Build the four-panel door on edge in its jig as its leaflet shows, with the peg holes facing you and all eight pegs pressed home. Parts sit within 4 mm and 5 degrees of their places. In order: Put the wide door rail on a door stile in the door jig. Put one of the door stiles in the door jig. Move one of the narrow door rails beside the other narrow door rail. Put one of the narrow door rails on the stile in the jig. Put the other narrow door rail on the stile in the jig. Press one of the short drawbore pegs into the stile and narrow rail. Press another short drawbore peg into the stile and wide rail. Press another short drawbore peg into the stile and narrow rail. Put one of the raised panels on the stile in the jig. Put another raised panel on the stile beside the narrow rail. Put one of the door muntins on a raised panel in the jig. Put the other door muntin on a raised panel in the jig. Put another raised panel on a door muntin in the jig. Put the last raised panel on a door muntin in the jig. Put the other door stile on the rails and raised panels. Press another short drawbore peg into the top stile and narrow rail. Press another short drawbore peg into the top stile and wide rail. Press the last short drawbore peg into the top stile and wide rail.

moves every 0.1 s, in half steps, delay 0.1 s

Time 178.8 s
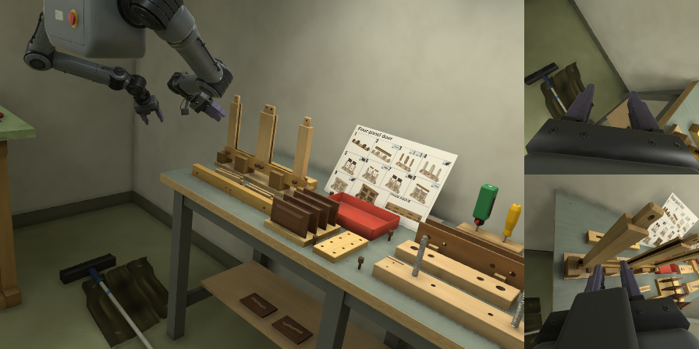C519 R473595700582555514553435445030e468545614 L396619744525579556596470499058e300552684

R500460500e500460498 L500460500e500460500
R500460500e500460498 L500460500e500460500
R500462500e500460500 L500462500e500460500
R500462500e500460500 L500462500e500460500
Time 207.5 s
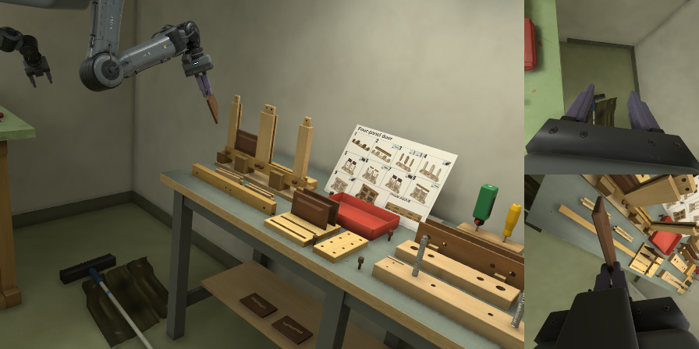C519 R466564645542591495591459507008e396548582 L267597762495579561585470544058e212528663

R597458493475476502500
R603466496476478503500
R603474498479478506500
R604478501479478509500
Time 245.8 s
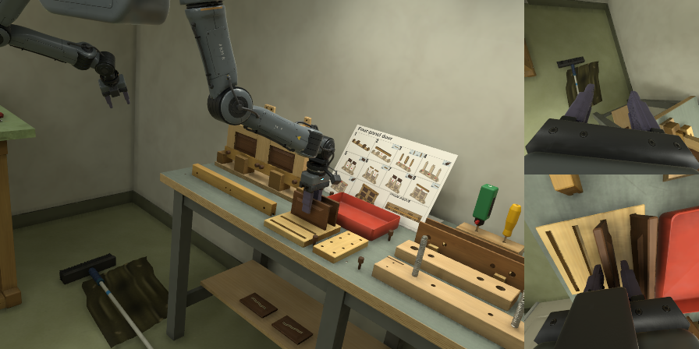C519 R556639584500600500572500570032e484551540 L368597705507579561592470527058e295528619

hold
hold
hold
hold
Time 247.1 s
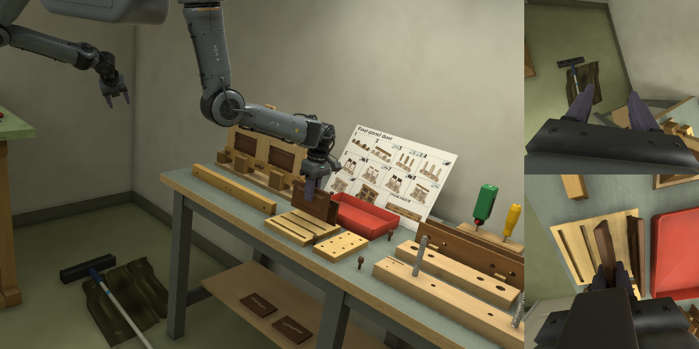C519 R553626586501600500572499570017e478552540 L368597705507579561592470527058e295528619

R446434552
R438438559
R435442560
R436444563
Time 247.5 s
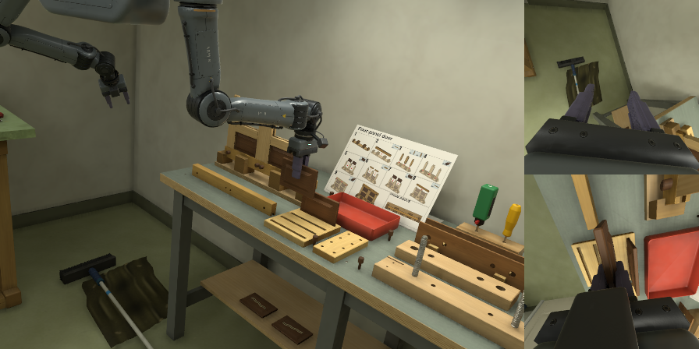C519 R540612598501600500572499570017e469554544 L368597705507579561592471527058e295528619

R436444565
R438444566
R442444568
R445444570
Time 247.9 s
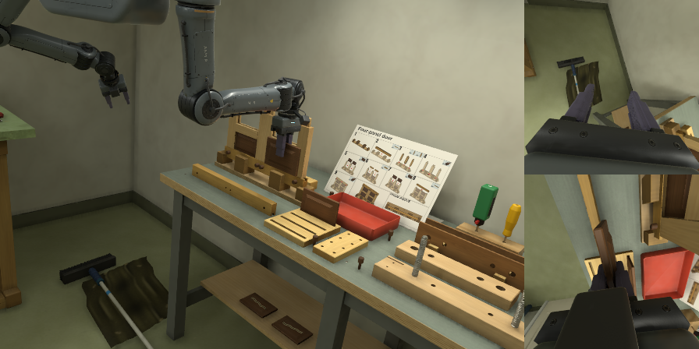C519 R527600613501600500572499570017e465554548 L368597705507579561592471527058e295528619

R448442574e505494532
R452444579
R457446581
R463446583
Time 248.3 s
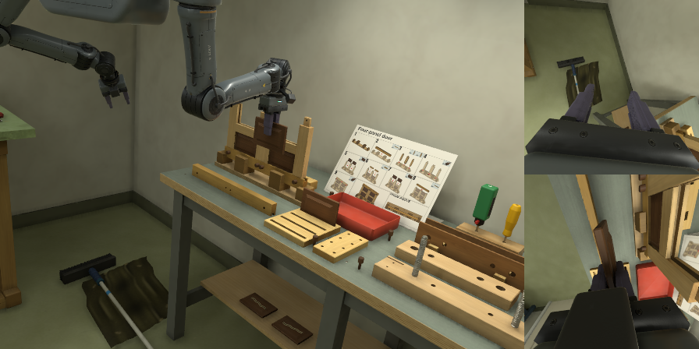C519 R516587630501600500572499570017e467552557 L368597705507579561592471527058e295528619

R465446584
R468446587
R471446589
R476448592
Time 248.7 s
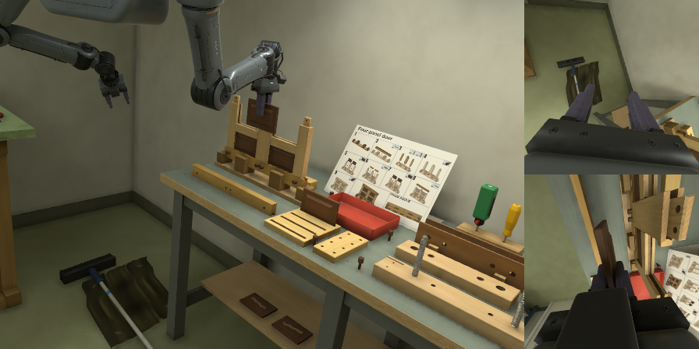C519 R509576650501600500572500570017e471546572 L368597705507579561592471527058e295528619

R479450591
R479448591
R479448591
R481452592
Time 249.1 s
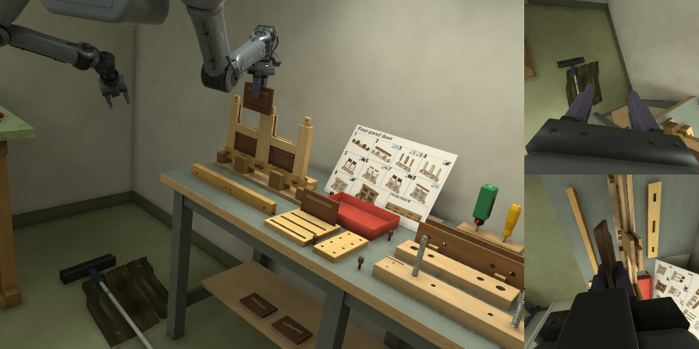C519 R504565670501600500572500570017e475534589 L368597705507579561592471527058e295528619

R481456588
R483468575
R487482561
R490502543
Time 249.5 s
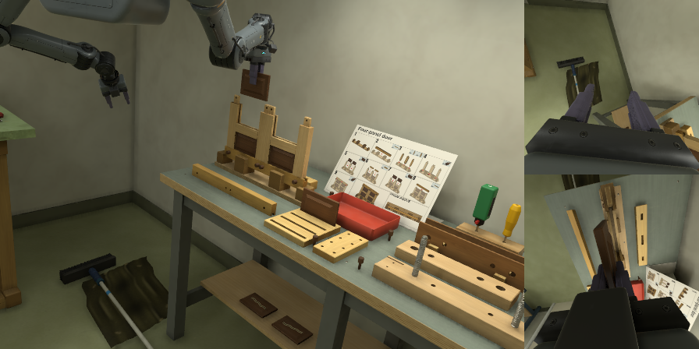C519 R501558687501600500572500570017e477520602 L368597705507579561592470527058e295528619

R495514525502500501500
R499512511
hold
hold
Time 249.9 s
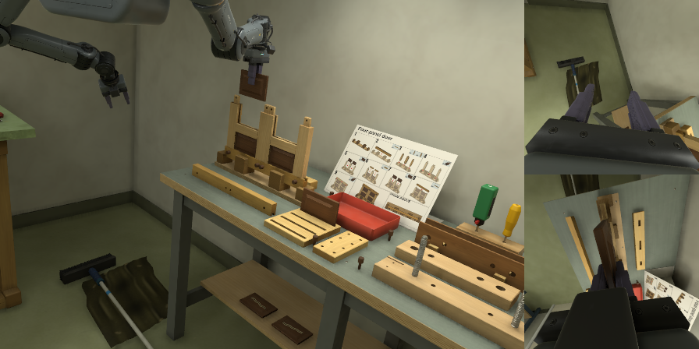C519 R500560691500600500572500570017e478517604 L368597705507579561592470527058e295528619

hold
R500500500
R500504500
R502508501
R503510499497500501500
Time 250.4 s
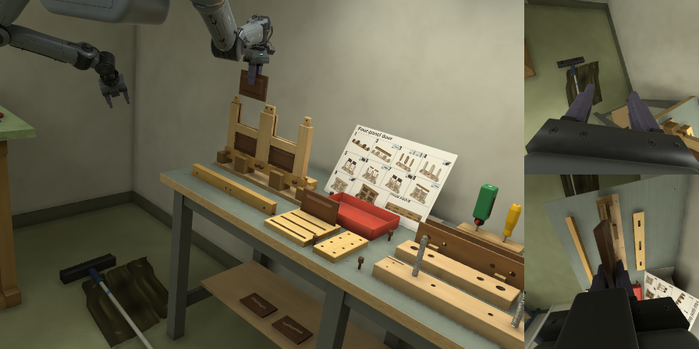C519 R500561691500600500572500570017e478517604 L368597705507579561592470527058e295528619

R503510499
R500510500
R498512499
R500512500
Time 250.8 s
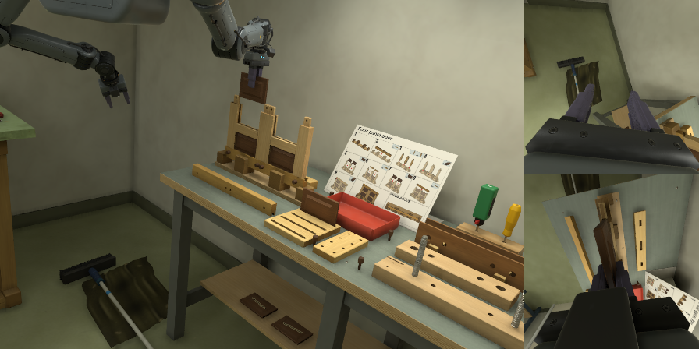C519 R500563691500600499572501570017e478517604 L368597705507579561592470527058e295528619

R502510501
R500508500
R500510500
R500512500
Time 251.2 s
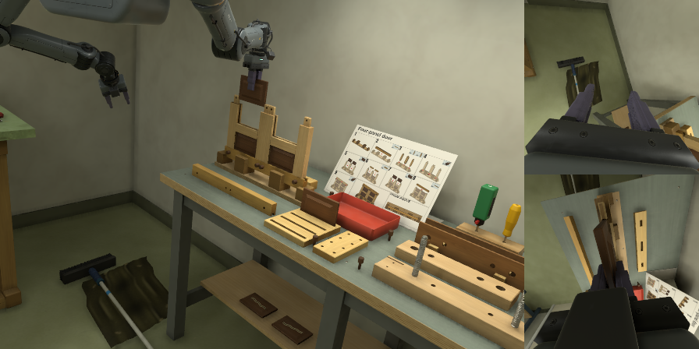C519 R501566691500600499572501570017e478517604 L368597705507579561592470527058e295528619

R500510500
R500510500
R500510500
R502510501
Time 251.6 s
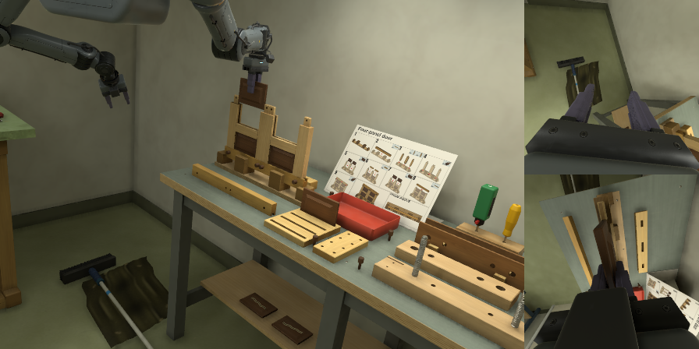C519 R500568691500600499572501570017e478517604 L368597705507579561592470527058e295528619

R502510501
R500508500
R500510500
R500512500
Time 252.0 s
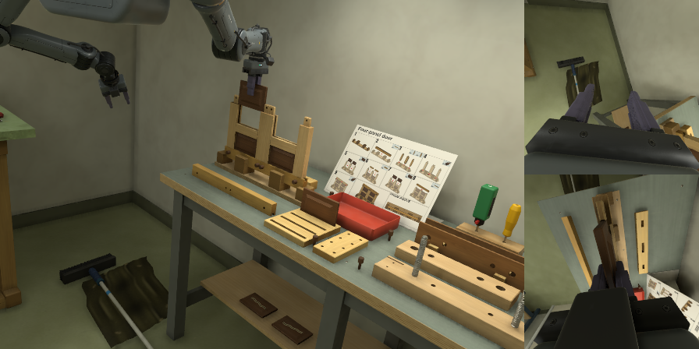C519 R501571691500600499572501570017e478517604 L368597705507579561592470527058e295528619

R500510500
R500508500
R500506500
hold
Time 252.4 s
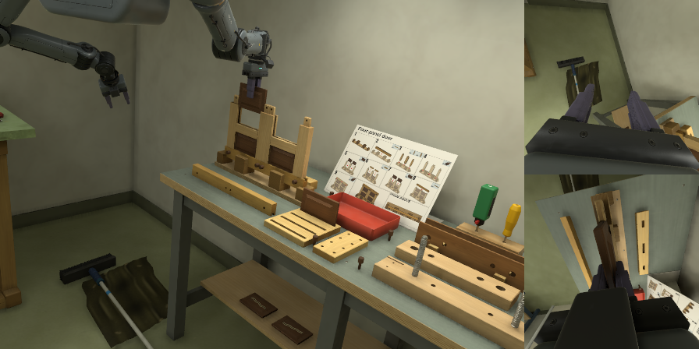C519 R501573691500600499572501570017e478518603 L368597705507579561592470527058e295528619

hold
hold
R500524500
R500550500
R500556500
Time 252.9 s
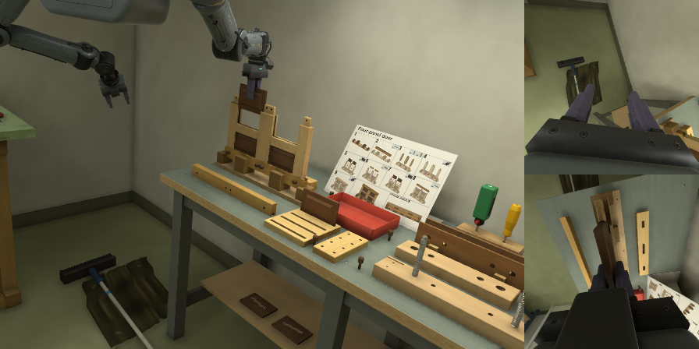C519 R501577691500600499572501570017e479517604 L368597705507579561592470527058e295528619

R499548502
R499538502
R500532500
R500524500
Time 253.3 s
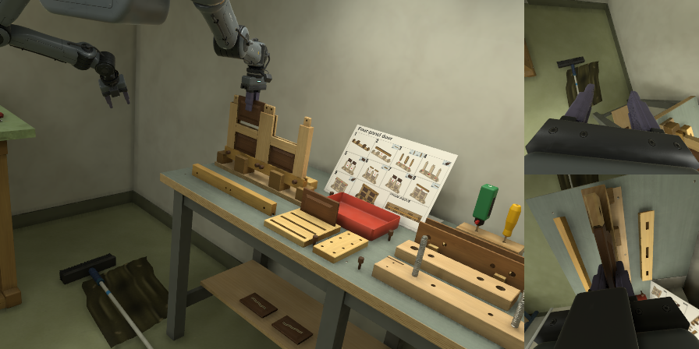C519 R501587691500600499572501570017e479515605 L368597705507579561592470527058e295528619

R500518500
R500516500
R500514500
R500508500
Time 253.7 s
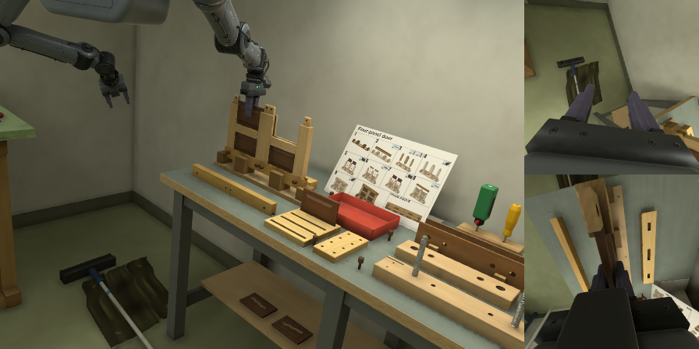C519 R501592691500600499572501570017e480512607 L368597705507579561592470527058e295528619

hold
hold
R500502500500500500514
R500498500500500500513
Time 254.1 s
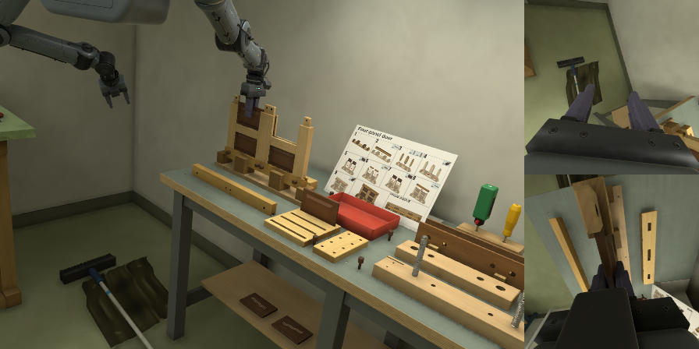C519 R501592691500600499572501570017e480511607 L368597705507579561592470527058e295528619

R500476500
R502450501
R502440501
R500444496
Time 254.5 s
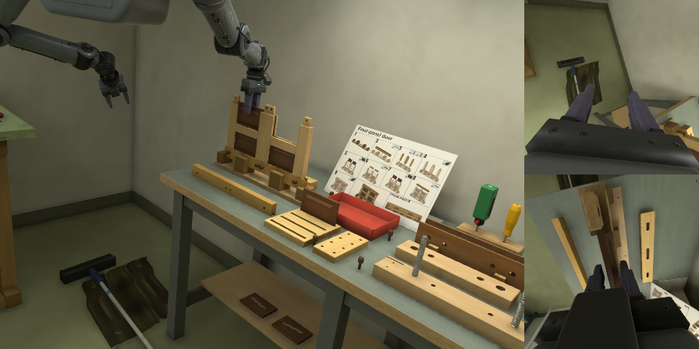C519 R501585691500600499572500570030e479516604 L368597705507579561592470527058e295528619

R497450480
R496462457
R498488426
R505512404500500500508
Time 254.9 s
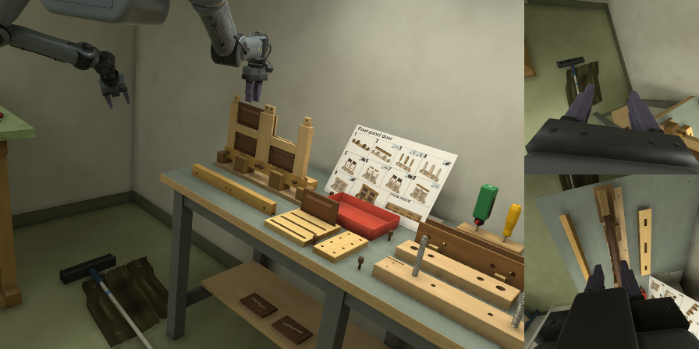C519 R500575684500600500572500570030e476528595 L368597705507579561592470527058e295528619

R520524397
R536522399
R544520403
R549522404497500501500
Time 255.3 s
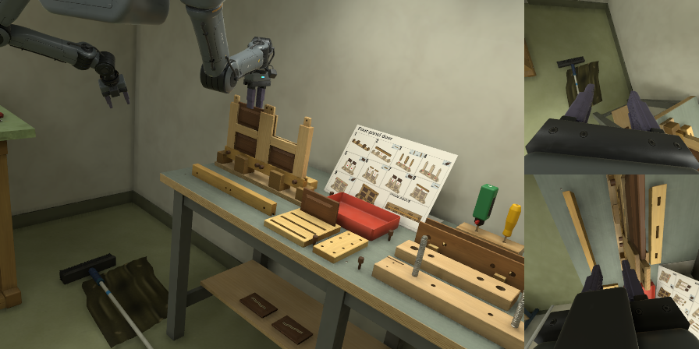C519 R506579662500600500572500570038e473542578 L368597705507579561592470527058e295528619

R551522407
R556520407e499530440
R557520410
R557524413
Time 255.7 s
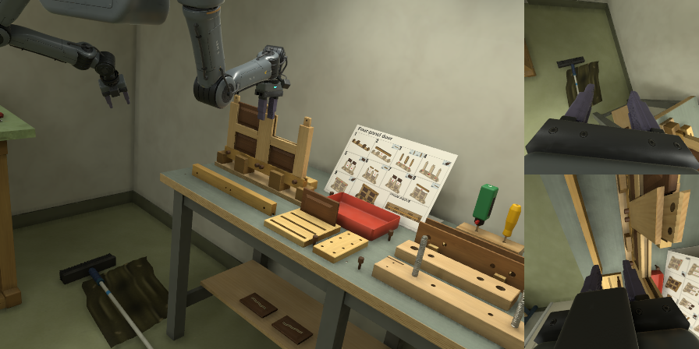C519 R517583641500600500572501570038e472549565 L368597705507579561592470527058e295528619

R558528416
R562532418
R563538423
R566544427
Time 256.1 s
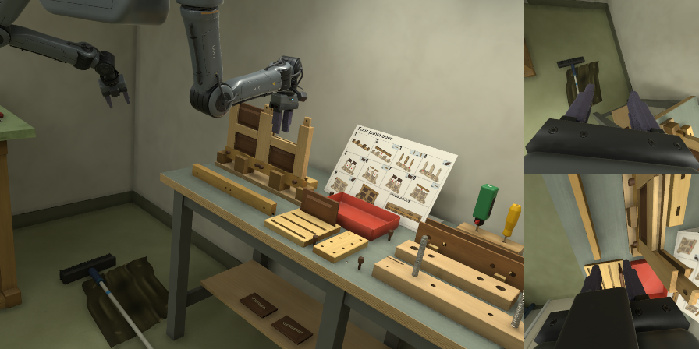C519 R530590623499600499572501570038e471551557 L368597705507579561592470527058e295528619

R568548430
R568550435
R568554439501500498500
R569556442
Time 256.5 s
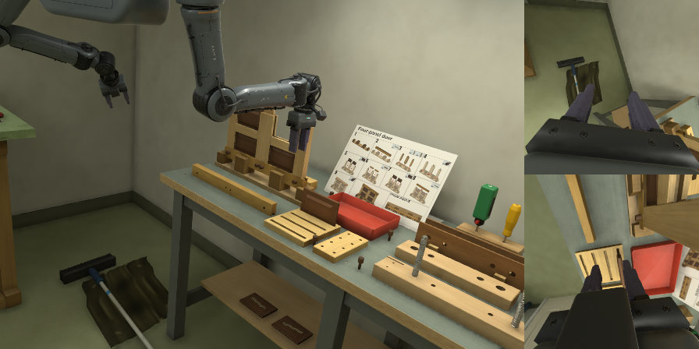C519 R545601607499600499572501570038e476552552 L368597705507579561592470527058e295528619

R569560445
R568560451
R559552459
R543540471
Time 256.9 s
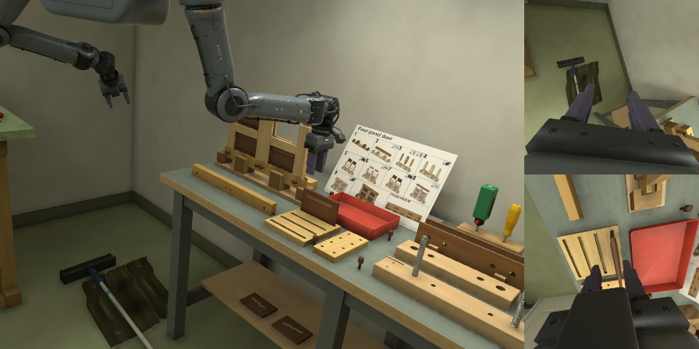C519 R560614595500600500572501570038e486550548 L368597705507579561592470527058e295528619

R522520485
R506506497
hold
hold
